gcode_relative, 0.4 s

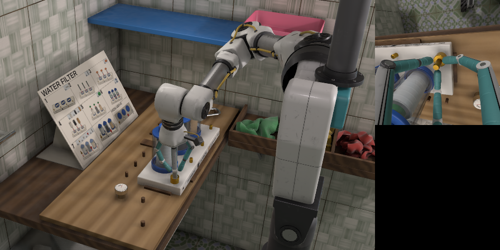R 388 -239 874, 3 -25 -97, 59 78 -18, 22, tips 0 -17 199, 15 9 200, -15 9 199. Base. Camera -25 841 1702, 29 -82 -50, -93 -36 5

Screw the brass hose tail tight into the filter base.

G91 G1 X0.1 Y-0.5 Z0.8 A0.0 B0.0 C0.0 S18.8
M100 (thumb) 0.0 2.2 -0.1
M100 (index) -2.2 -1.5 0.0
M100 (middle) 2.1 -1.1 0.1
